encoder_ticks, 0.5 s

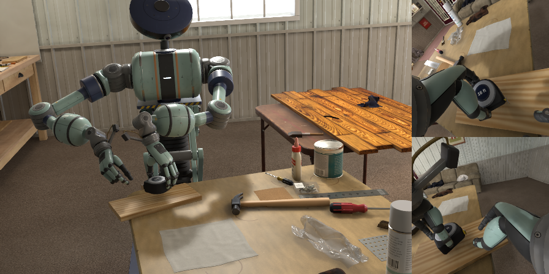R joints 55 60 -73 115 -147 38 -77, 569 -163 791, 18 67 -72, 97 -25 1, 12, tips 15 27 125, 15 66 125, 6 43 75, -10 41 66. L joints 69 -3 -72 70 37 -110 109, 581 -54 778, -12 -13 -98, -65 -74 17, 67, tips 15 -8 124, 21 -90 125, 4 -90 125, -12 -83 122. Torso joints 279. Camera 2137 18 1411, -95 6 -30, 8 99 -6
2673,2730,1222,3359,370,2476,1170,12,15,27,125,15,66,125,6,43,75,-10,41,66,2834,2015,1232,2844,2469,796,3290,67,15,-8,124,21,-90,125,4,-90,125,-12,-83,122,279

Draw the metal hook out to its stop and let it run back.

2664,2734,1226,3355,365,2465,1178,12,15,27,125,15,66,125,6,43,75,-10,41,66,2845,1998,1188,2809,2499,833,3316,52,16,-37,120,21,-70,124,5,-77,124,-12,-84,122,279
